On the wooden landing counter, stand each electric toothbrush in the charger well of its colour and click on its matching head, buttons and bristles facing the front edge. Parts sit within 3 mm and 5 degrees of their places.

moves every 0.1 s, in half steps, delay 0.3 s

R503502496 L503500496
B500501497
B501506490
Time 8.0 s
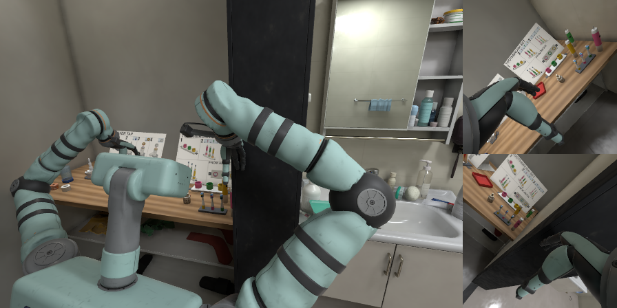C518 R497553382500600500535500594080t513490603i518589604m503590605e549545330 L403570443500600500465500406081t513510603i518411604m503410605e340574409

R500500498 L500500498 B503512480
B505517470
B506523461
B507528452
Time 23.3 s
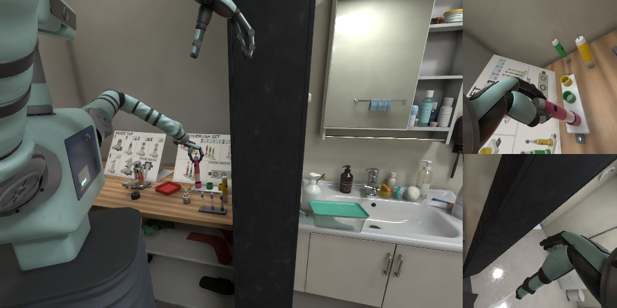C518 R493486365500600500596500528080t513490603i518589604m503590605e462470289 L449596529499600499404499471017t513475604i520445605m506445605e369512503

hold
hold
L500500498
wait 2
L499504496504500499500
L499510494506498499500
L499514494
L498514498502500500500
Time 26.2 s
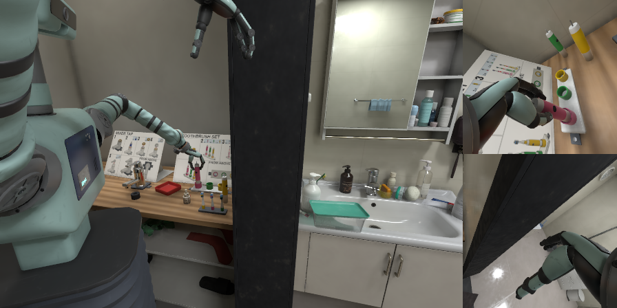C518 R493486365500600500596500528080t513490603i518589604m503590605e462470289 L449606528500600503405500470029t513480604i520439605m506439605e371518505

L498482500
L498464500500498500500
L498444498500496500500
L509432493498492500500
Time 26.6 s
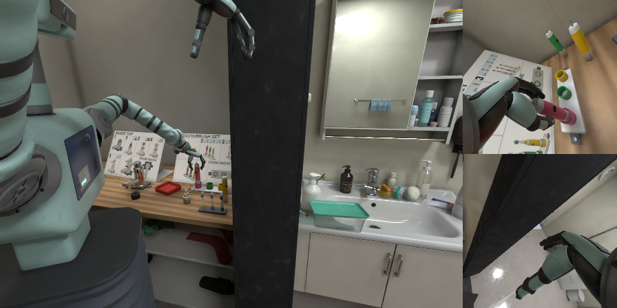C518 R493486365500600500596500528080t513490603i518589604m503590605e462470289 L449605528500600503405500470037t513485604i520436605m506435605e371517504

L537432483498484500500
L564446475500480500500
L585466470500480500500
L594482465498480500500
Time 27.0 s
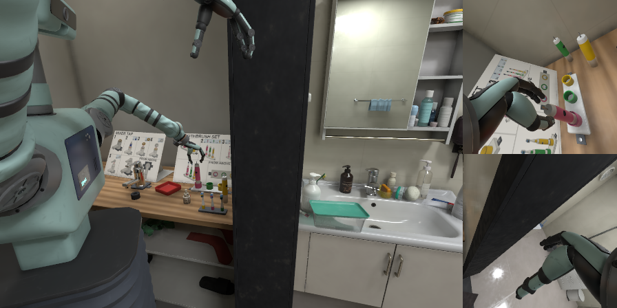C518 R493486365500600500596500528080t513490603i518589604m503590605e462470289 L451592528500600502406500465037t513485604i520436605m506436605e369511503

L598492465500480498500e573554514
L598496465500482498500e582550506
L596500463500482498500
L594508461500480498500
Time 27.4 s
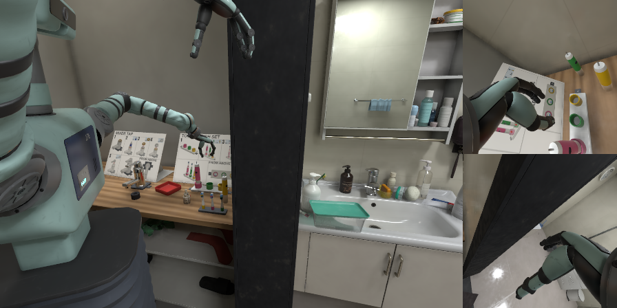C518 R493486365500600500596500528080t513490603i518589604m503590605e462470289 L470586521499600501413500451037t513485604i520436605m506436605e381521506

L596510461500480498500
L592518465502482498500
L583526467502482498500
L569530471500484498500
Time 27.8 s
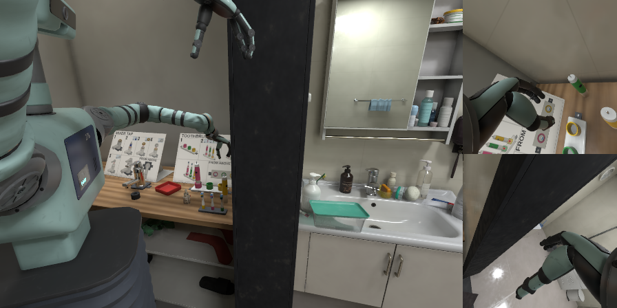C518 R493486365500600500596500528080t513490603i518589604m503590605e462470289 L492586513500600500421500438037t513485604i520436605m506436605e403532504

L545534480500488498500
L521532491
L507518497502498498500
L498506498500498500500
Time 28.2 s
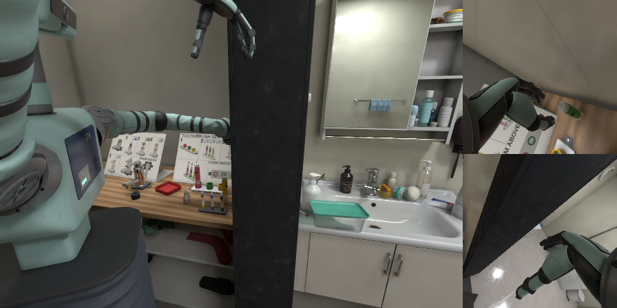C518 R494486365500600500596500528080t513490603i518589604m503590605e462470289 L510593507500600500431500428037t513485604i520436605m506436605e420540497

hold
hold
hold
hold
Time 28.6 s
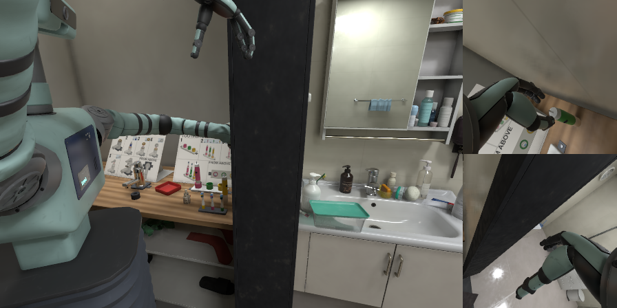C518 R493486365500600500596500528080t513490603i518589604m503590605e462470289 L511595506500600500432500427037t513485604i520436605m506436605e421541496

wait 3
L498498502
hold
hold
L496518501
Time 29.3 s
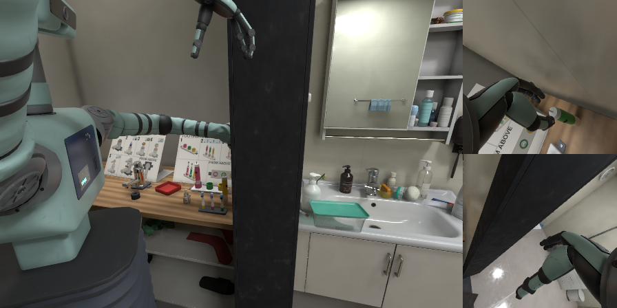C518 R494486365500600500596500528080t513490603i518589604m503590605e462470289 L511595507500600500432500427037t513485604i520436605m506436605e421541496

L495536503
L498552502
L498560498t500498500i500502500m500502500
L498548500t500492500i500508500m500508500
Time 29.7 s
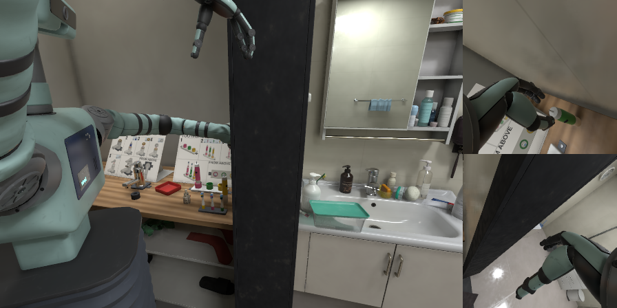C518 R493486365500600500596500528080t513490603i518589604m503590605e462470289 L511597507500600500432500427037t513485604i520436605m506436605e421543496

L498528500t500489500i500512500m500512500
Lt500499500i499500500m499500500
L496504497t500494499i499502499m500502499
Lt500502500i500501500m500504500
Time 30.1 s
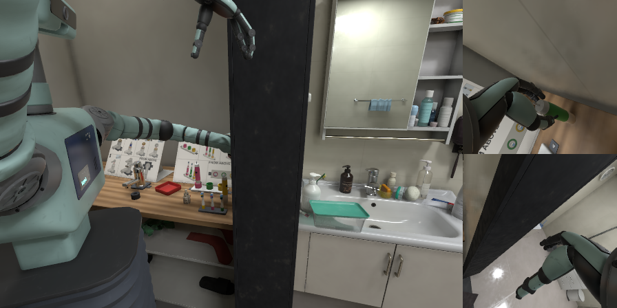C518 R494486365500600500596500528080t513490603i518589604m503590605e462470289 L511608507500600500432500427028t513481604i520441605m506440605e422548494

L498502498t500497500i500504500m500504500
Lt501492498i500506499m500504499
L498502500
L498502500t501490498i499506499m500505499
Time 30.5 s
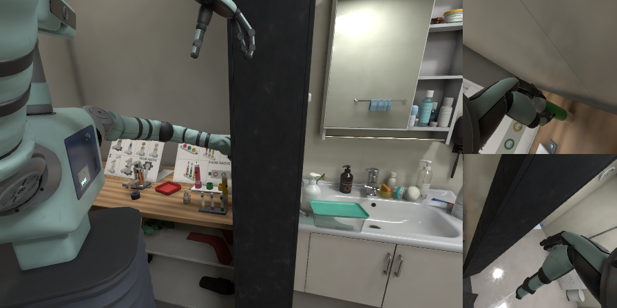C518 R493486365500600500596500528080t513490603i518589604m503590605e462470289 L511609507500600500432500427021t513478604i520444605m505445605e422549494

Lm500505499
Lt501490497i499506498
Lt501488497i499507498m500505498
L498500500t501485496i499508498m500506498
L498488498502498500500m499506497
L498472500502494500500t501486496
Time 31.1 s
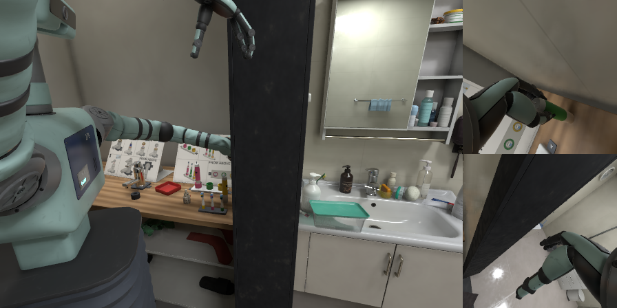C518 R493486365500600500596500528080t513490603i518589604m503590605e462470289 L511610507500600500432500427017t513476604i520446605m506447605e422549494

L496450501500490500500e497468510
L488430502500486500500
L471420508500480500500
L453420516500476500500
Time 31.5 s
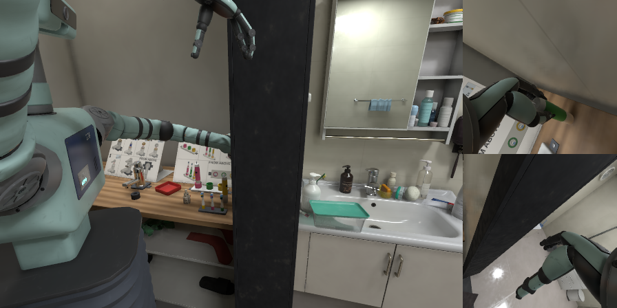C518 R494486365500600500596500528080t513490603i518589604m503590605e462470289 L511604508500600501435500424017t513476604i520446605m505447605e422545495

L432436525500474500500
L417456531498474500500
L408476533498476500500
L404492535500476502500
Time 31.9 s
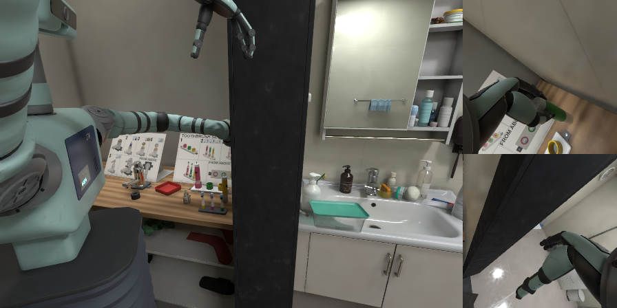C518 R494486365500600500596500528080t513490603i518589604m503590605e462470289 L498587512501600501451501413016t513476604i520446605m505447605e414536500

L404506537500474502500
L406518535500474502500
L417530531500476502500
L430538524500480500500
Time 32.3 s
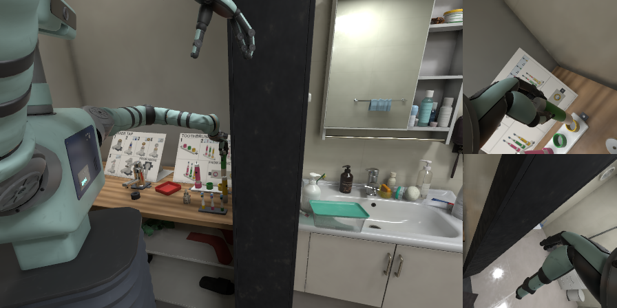C518 R493486365500600500596500528080t513490603i518589604m503590605e462470289 L480586519501600501466501406016t513475604i520446605m505447605e398530506

L453538516500484500500
L477532507500490502500
L492518503500494502500
hold
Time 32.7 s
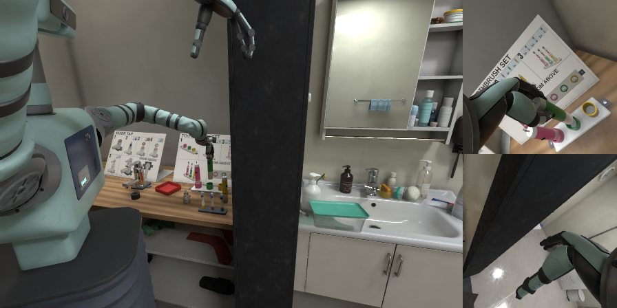C518 R493486365500600500596500528080t513490603i518589604m503590605e462470289 L465593524501600501481501402016t513475604i520446605m505447604e389528507

hold
hold
hold
hold
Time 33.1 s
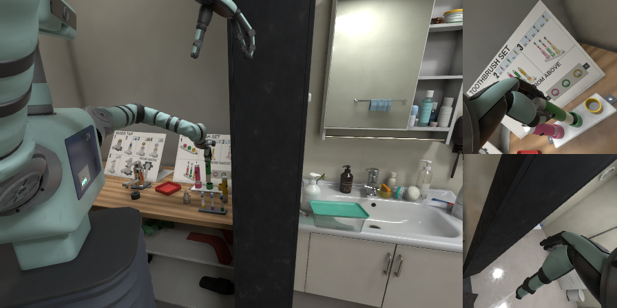C518 R493486365500600500596500528080t513490603i518589604m503590605e462470289 L465596524500600500483501401016t513475604i520446605m505447604e389529507

hold
hold
Lt500486495i499509497m501505498
L500500498
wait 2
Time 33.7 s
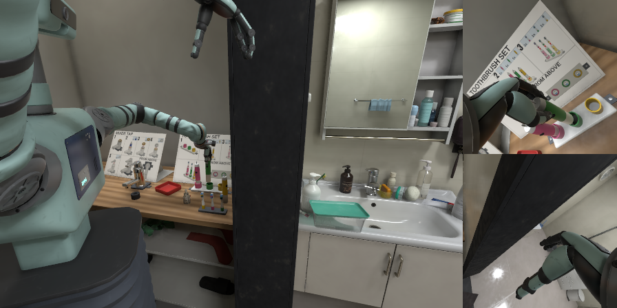C518 R493486365500600500596500528080t513490603i518589604m503590605e462470289 L465596524500600501483501401016t512475604i520446605m505447605e389529507

hold
L498504498499496496500t503486496m499506498
L499510496499492494500
L501512496499494496500
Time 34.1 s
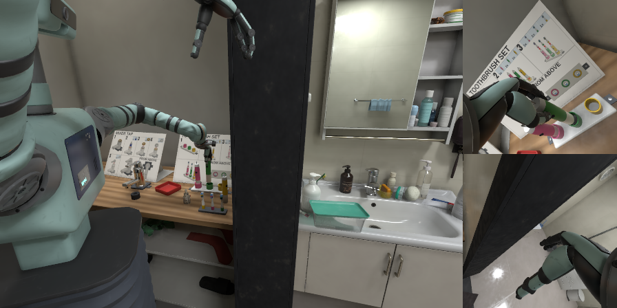C518 R493486365500600500596500528080t513490603i518589604m503590605e462470289 L465596524501600500484500401016t511475604i521447605m506447605e390529507

L500514498
L498514500
L498514500
L498510498
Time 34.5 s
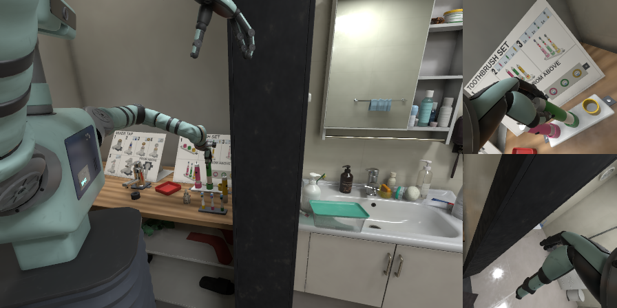C518 R493486365500600500596500528080t513490603i518589604m503590605e462470289 L465599524503600499487500401016t512476604i521447605m505447605e390531507

L498504498
hold
L498500498
Lt504486496i498508497
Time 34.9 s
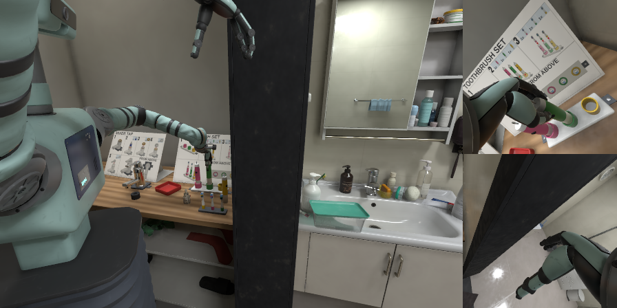C518 R493486365500600500596500528080t513490603i518589604m503590605e462470289 L465601524503600500487500401016t512476604i521447605m505447605e390532507

hold
L498500498
L498508498
L498518500
L500518500
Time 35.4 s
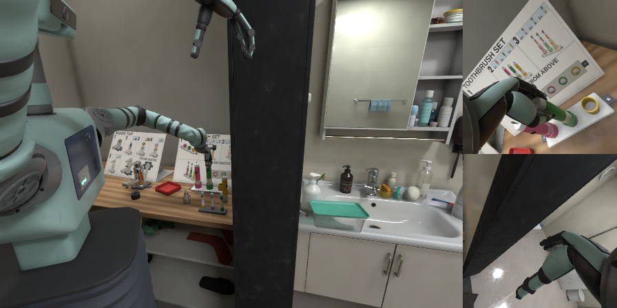C518 R493486365500600500596500528080t513490603i518589604m503590605e462470289 L465601524503600500487500401017t513476604i520446605m505447605e390532507

L500514498t501489497i499507498m500504499
L498508498t500496499i500502499m500501499
Lt500501500i500499500m500499500
L498500498t500501500i500499500m500499500
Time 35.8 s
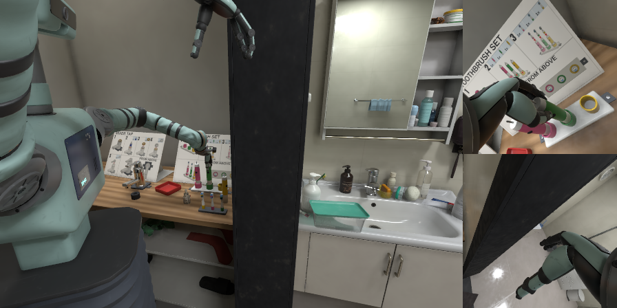C518 R493486365500600500596500528080t513490603i518589604m503590605e462470289 L465605524503600499487500401017t514476604i520446605m505447605e391534506

Lt500502500i500498500m500498500
Lt500502500i500498500m500497500
Lt500506500i500494500m500492500
Lt500507500i500493500m500491500
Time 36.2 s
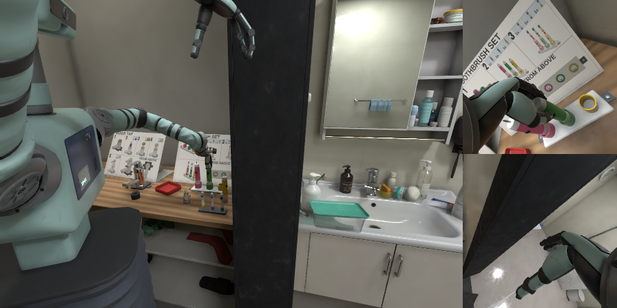C518 R493486365500600500596500528080t513490603i518589604m503590605e462470289 L465606524503600500487500401020t514478604i520444605m505446605e391534506

Li500494500
Lt499503500
L498498500
L498486500
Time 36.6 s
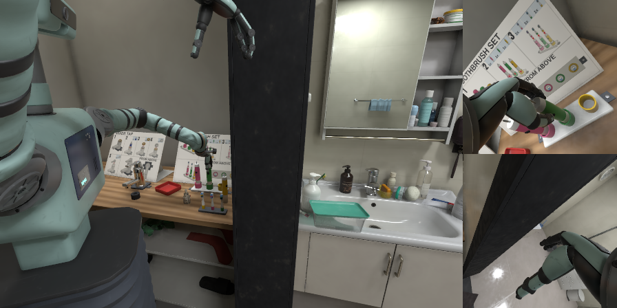C518 R493486365500600500596500528080t513490603i518589604m503590605e462470289 L465606524503600499487500401033t513483604i520438605m505438605e391534506

L498472498t500501500
L498452498
L501434496500502500500
L513428478500504502500e502464500
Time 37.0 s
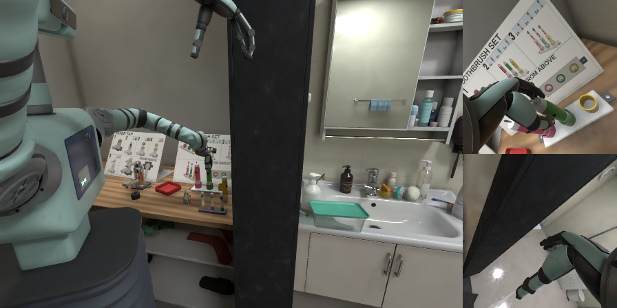C518 R493486365500600500596500528080t513490603i518589604m503590605e462470289 L465603524503600500487500401037t513485604i520436605m505436605e390533506

L528434458502506502500
L543456439502508502500
L553480425500508502500
L556500419500506502500
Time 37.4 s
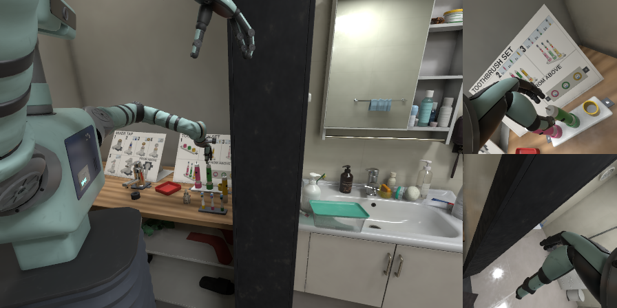C518 R493486365500600500596500528080t513490603i518589604m503590605e462470289 L467589521503600500485500401038t513486604i520436605m505436605e391526506

L554512419500506502500
L549524428500506500500
L539534441500506500500
L524536461
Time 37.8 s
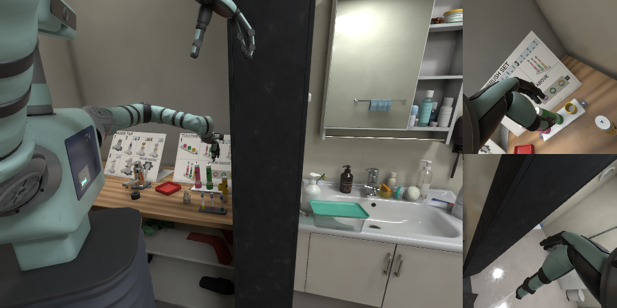C518 R493486365500600500596500528080t513490603i518589604m503590605e462470289 L479586505501600500480500402038t513486604i520436605m505436605e405531504

L511532481500504500500
L501520492
hold
hold
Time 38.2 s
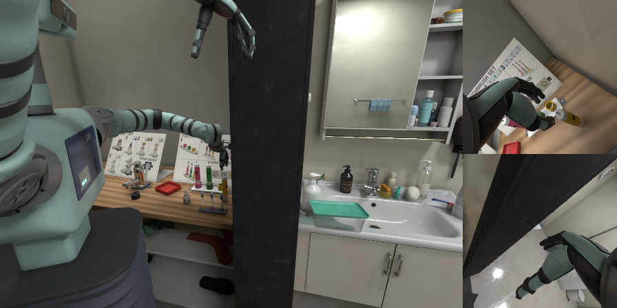C518 R494486365500600500596500528080t513490603i518589604m503590605e462470289 L487593494501600500476500403038t513486604i520436605m505436605e414537501

L498500500
hold
hold
hold
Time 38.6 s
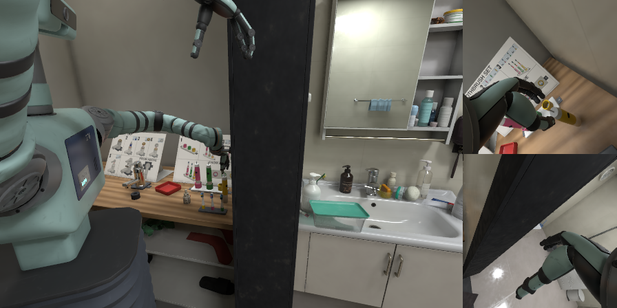C518 R493486365500600500596500528080t513490603i518589604m503590605e462470289 L487595493501600500475500403038t513486604i520436605m505436605e414538501

L498516500
L498536500500500502500
L498552500
L498560498t500498500i500502500m500502500
L498546500t500492500i500508500m500508500
L496526499t500488500i500512500m500511500
